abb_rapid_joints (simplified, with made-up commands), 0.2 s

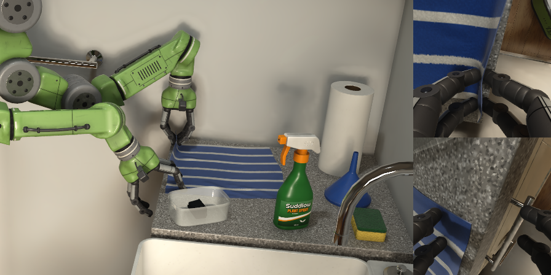R joints -71 31 31 26 159 62 -10, 326 462 -16, 25 52 -82, -34 -74 -58, 83, tips 18 -50 147, 18 49 147, -18 49 147, -18 -50 147. L joints 81 1 52 63 113 156 87, 152 643 32, 0 0 -100, -58 -82 0, 0, tips 18 6 148, 18 -9 148, -18 -11 148, -18 4 148. Torso joints 711. Camera 1411 -478 772, -65 64 -40, 67 74 9
T_ROB_R: MoveAbsJ [-70.8,31.4,30.7,26.0,159.1,61.8,-9.5], v10, fine, tool0;
T_ROB_R: g_MoveTo 83.0;
T_ROB_R: Set_thumb [18.4,-50.3,146.7];
T_ROB_R: Set_index [18.4,48.8,146.7];
T_ROB_R: Set_middle [-18.4,48.8,146.7];
T_ROB_R: Set_ring [-18.4,-49.7,146.6];
T_ROB_L: MoveAbsJ [80.9,0.9,52.0,62.6,113.5,155.6,87.4], v10, fine, tool0;
T_ROB_L: g_MoveTo 0.0;
T_ROB_L: Set_thumb [18.3,6.3,148.0];
T_ROB_L: Set_index [18.4,-8.8,147.5];
T_ROB_L: Set_middle [-18.4,-10.7,147.8];
T_ROB_L: Set_ring [-18.4,3.8,148.2];
Set_torso [710.7];

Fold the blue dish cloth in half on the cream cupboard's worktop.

T_ROB_R: MoveAbsJ [-70.8,31.2,30.9,26.0,158.9,62.1,-9.5], v20, fine, tool0;
T_ROB_R: g_MoveTo 74.9;
T_ROB_R: Set_thumb [18.4,-44.3,146.7];
T_ROB_R: Set_index [18.4,44.8,146.7];
T_ROB_R: Set_middle [-18.4,44.8,146.7];
T_ROB_R: Set_ring [-18.4,-45.7,146.6];
T_ROB_L: MoveAbsJ [80.9,0.9,52.0,62.6,113.4,155.6,87.3], v10, fine, tool0;
T_ROB_L: Set_thumb [18.3,-8.0,141.5];
T_ROB_L: Set_index [18.4,10.3,138.6];
T_ROB_L: Set_middle [-18.4,8.8,138.8];
T_ROB_L: Set_ring [-18.4,-16.0,137.7];
